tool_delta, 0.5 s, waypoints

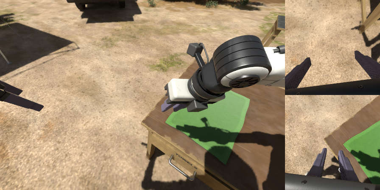R 96 346 244, -20 92 33, 98 17 12, 34. L -439 355 291, 11 95 30, 86 6 -51, 128. Base. Head 0 49. Camera 1367, 0 75 66, 100 0 0

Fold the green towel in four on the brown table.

R500500500500500500500 L500500500500500500500 B550492323
